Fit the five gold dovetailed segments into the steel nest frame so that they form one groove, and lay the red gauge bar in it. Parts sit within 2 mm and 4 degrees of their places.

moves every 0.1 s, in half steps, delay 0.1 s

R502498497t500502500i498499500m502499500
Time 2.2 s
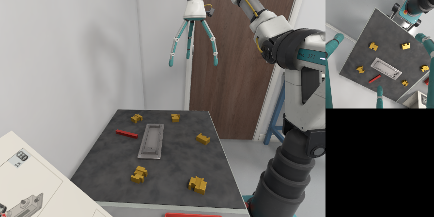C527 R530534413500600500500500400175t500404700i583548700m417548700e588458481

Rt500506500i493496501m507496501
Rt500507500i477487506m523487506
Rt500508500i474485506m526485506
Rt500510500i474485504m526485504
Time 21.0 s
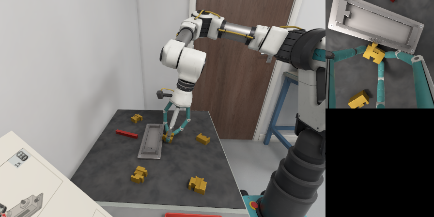C527 R508598380477597507528500596037t500459700i512511700m488511700e547500457

Rt500527494i494479495m505479494
hold
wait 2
R501476498
R501454498500502500500
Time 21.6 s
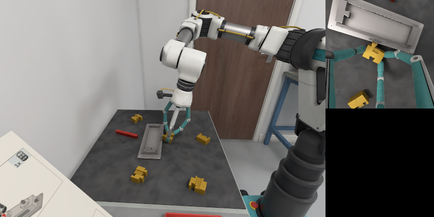C527 R508598381477597507528500596035t500459700i512510701m488510700e547500457

R497444494500510500500
R494452487499520497500e501474487
R484466475497542494500
R474476465496562491500
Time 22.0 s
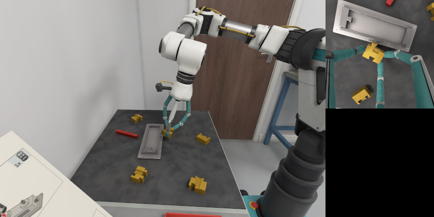C527 R508591380478597508533500594035t500459700i512509701m488509700e548497456

R462486453493588489500
R453492445489606487500
R450498442485618487500
R450502442483620490500
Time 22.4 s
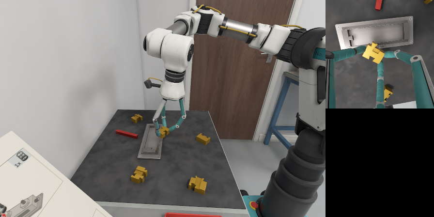C527 R502589374489599511571500570035t500459700i512509701m488509700e543497445

R456508447483608493500e482526455
R463514456484592496500
R474516469488568500500
R482514478492546502500
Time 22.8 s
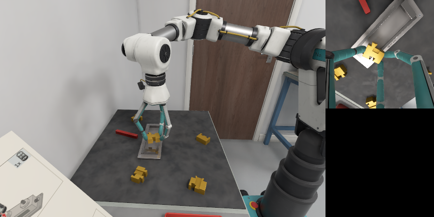C527 R495590364501600505599498514035t500459700i512509701m488509700e540502436

R493508489495526501500
hold
hold
hold
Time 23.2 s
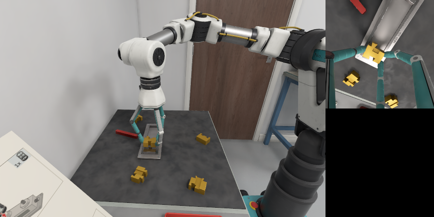C527 R493593362501600501600499493035t500459700i512509701m488509700e539504435

hold
R504498498502500501500
R505502496503500499500
R505504496
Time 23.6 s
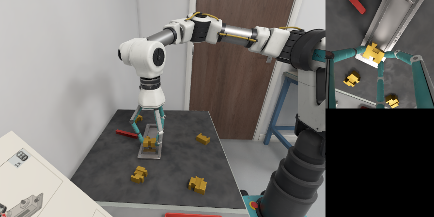C527 R493593362501600501600499492035t500459700i512509701m488509700e539504436

R505508496503502499500
R503506499
R501504498
hold
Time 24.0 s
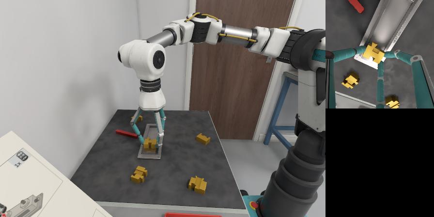C527 R493594361502600502600498491035t500459700i512509701m488509700e539504434

R499500497
R501502498
R501504498
R504506498
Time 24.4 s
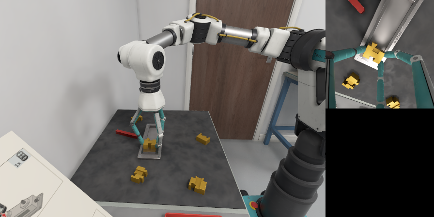C527 R493595361502600502600498491035t500459700i512509701m488509700e538505434

R504508498
R504508498
R504506498
R501504498
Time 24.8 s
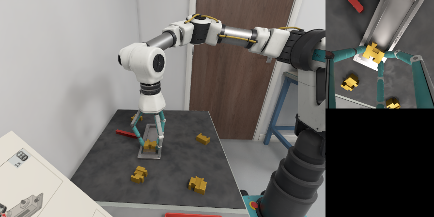C527 R493596361502600502600498491035t500459700i512509701m488509700e538505434

R501502498
hold
hold
Rt500471500i510506500m487507500
Ri515509500m486508499
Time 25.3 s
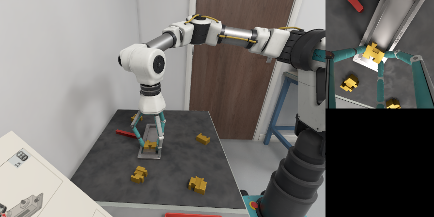C527 R493597361502600502600498491035t500459700i512509701m488509700e538506434

Rt500471499
Rt500482497i506504500m494504500
Rt500496499i497497499m501498500
Rt500503500i495495499m504496500
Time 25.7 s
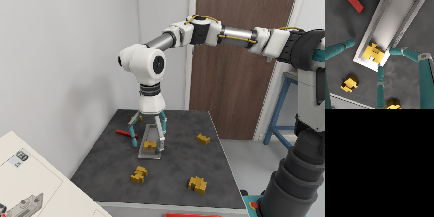C527 R493597361502600502600498491078t500426699i527517701m475517699e538506434

Rt500507501m504496500
hold
Ri499499500
Rt500501500
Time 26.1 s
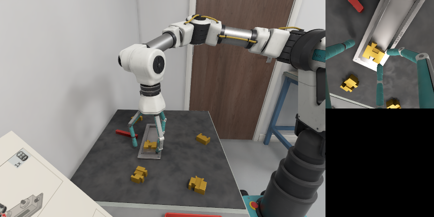C527 R493597361502600502600498491067t500430699i521512700m479513699e538506434

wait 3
R504476498
R506456497
R512448491
R520456481500504500500
R534470464500508500500
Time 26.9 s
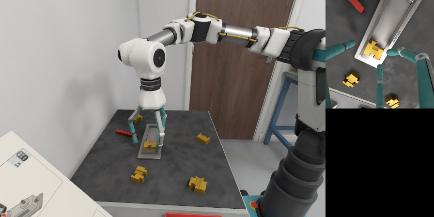C527 R494592361502600502600499491067t500430699i521512700m479513699e539503434

R550478445500514500500
R569486424500518500500
R581492406499522502500
R589496397499524502500
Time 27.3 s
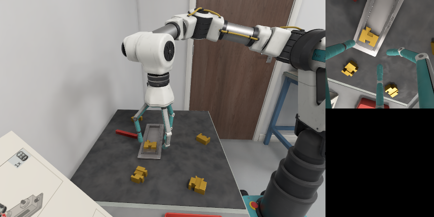C527 R501588353502600502599499484067t500430699i521512700m479513699e539500431

R593498394499526502500
R594502397499526502500
R591508398499524502500e500488419
R583516407497522501500
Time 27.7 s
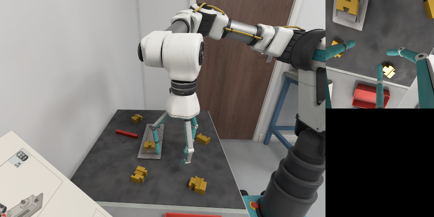C527 R515588336500600501595500470067t500430699i521512700m479513699e538497419

R571520421498520499500
R552522442498514499500
R535520463500510500500
R521512480
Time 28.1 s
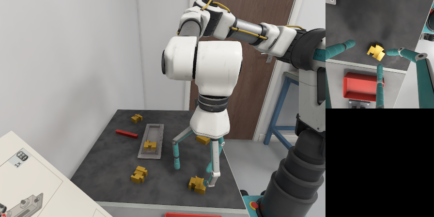C527 R528591322500600501591500459067t500430699i521512700m479513699e539497407

hold
R505500496
hold
hold
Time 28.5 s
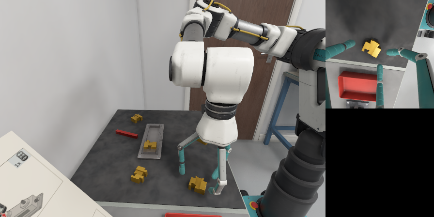C527 R530593320500600501590500457067t500430699i521512700m479513699e539497405

R501506498500498500500
R500516500
R500526500
R500530500
R501526498
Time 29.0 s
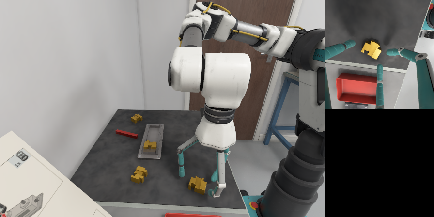C527 R530596320500600500591500458067t500430699i521512700m479513699e538499405

R501518498
R501510498
hold
hold
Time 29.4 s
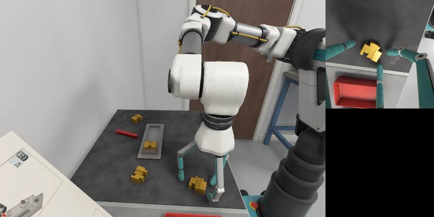C527 R530599320500600500591500458067t500430699i521512700m479513699e538501405

hold
Rt500514500i490494499m510494500
Rt500529500i488493500m512493500
Rt500527500
Rt500516500
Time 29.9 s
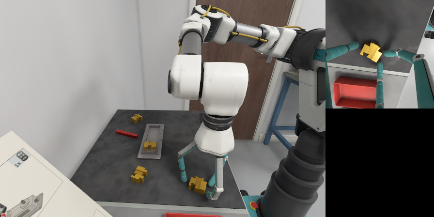C527 R529599320500600500591500458044t500446700i513508699m486508699e538501404

Rt500515499i497497499m503497500
Rt500521498i496495498m504494499
Rt500524497i495491497m505490499
Rt500525496i494487496m507486497
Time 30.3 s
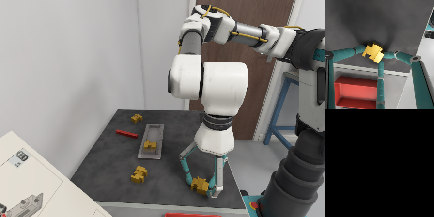C527 R529599320500600500591500458035t500458700i511510700m489510700e538501405

Rt500527495i493482495m508481496
Rt500527494i492478493m509477493
hold
hold
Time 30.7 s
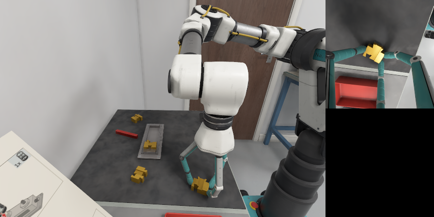C527 R530599320500600500591500458033t500458700i511509700m490509701e538501405

hold
hold
hold
R503482499
R500466500
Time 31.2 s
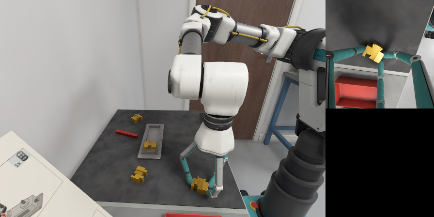C527 R530599320500600500591500458033t500458700i511508700m490508701e538501405

R496450507500498500500
R487444518500494500500
R473448540500490500500
R456460560500488500500
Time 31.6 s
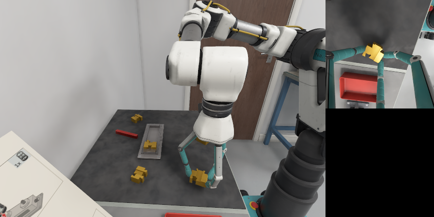C527 R528591322500600500591500459033t500458700i511508700m490508701e539497407

R440476585500482500500
R424488604500478500500
R416496615500476500500
R414500619500476500500
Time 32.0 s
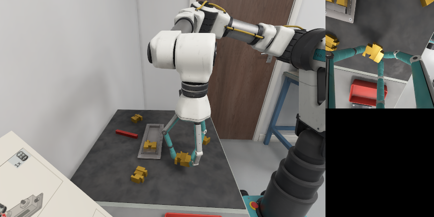C527 R517587336500600500595500469033t500458700i511508700m490508701e539496419

R413502620502476501500
R416504618502476501500e511514578
R423508606502478501500
R437510590502482501500
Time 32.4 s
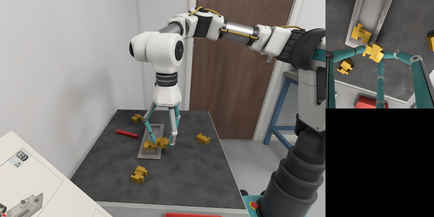C527 R502588357500600500599500483033t500458700i511508700m490508701e540499435

R453512565502486501500
R471512543
R485508522
R496502507502498501500
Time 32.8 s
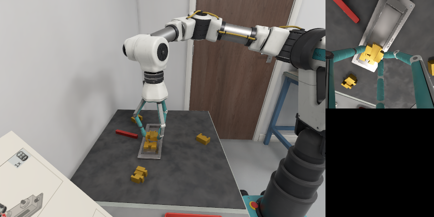C527 R494591368500600500600500491033t500458700i511508700m490508701e541502442

R500498500
hold
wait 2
R500498500499498502500
R500500500498496499500
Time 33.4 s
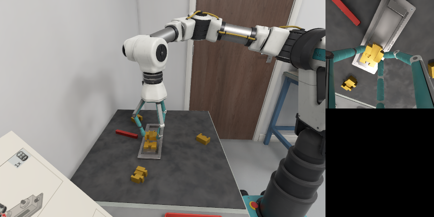C527 R494591369500600501600500491033t500458700i511508700m490508701e541502442

R500504500
R501508498
hold
R504504498
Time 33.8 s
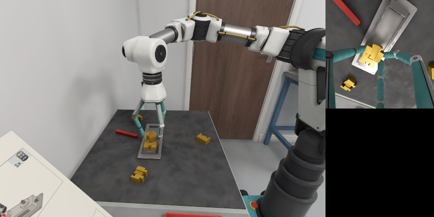C527 R493592369501600500600499493033t500458700i511508700m490508701e541503443

R504504498
R504506498
R504508498499502502500
R502510497
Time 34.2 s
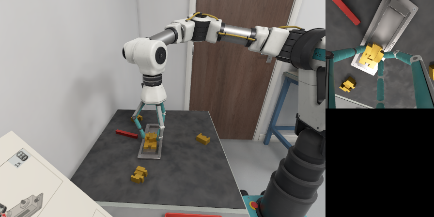C527 R494593369501600500600499493033t500458700i511508700m490508701e541504443

R502512497
R502512497
R503512499
R503512499
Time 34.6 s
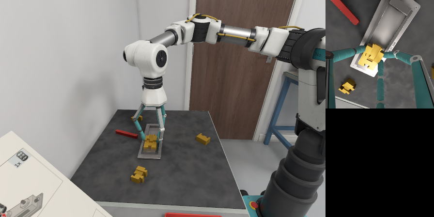C527 R494595369500600499600500492033t500458700i511508700m490508701e541505443

hold
hold
hold
Rt500471500i512507500m486508500
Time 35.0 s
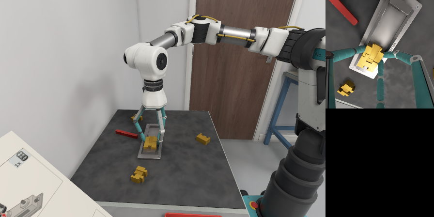C527 R494597369500600499600500492033t500457700i511508700m490508701e541506443

Ri514508500m487507499
Rt500471499i514508500m488508499
Rt500484498i507505500m492505500
Rt500498499i499499500m499500500
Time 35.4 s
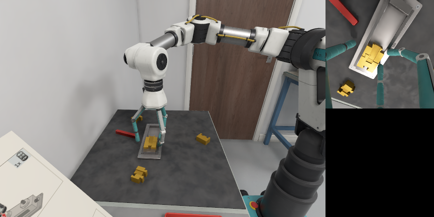C527 R494597369500600499600500492070t500429700i523515700m478515700e540506443

Rt500504500i497497500m502497500
Rt500507500i496497500
Ri498498500
Rm501499500
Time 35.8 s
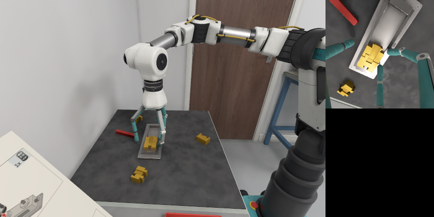C527 R494597369500600499600500492069t500429699i522513700m478514700e540506443

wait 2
R504476498
R505456499
R500448507500496500500
R496456519501490498500
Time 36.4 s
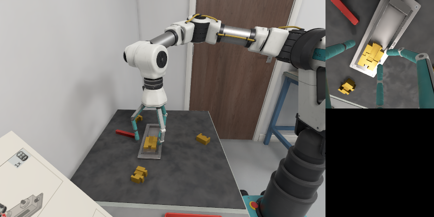C527 R494594369500600499600500492066t500430699i521512700m479513699e541504443

R484470539501480498500
R474478561502470501500
R464486588502458501500
R456492606500448500500
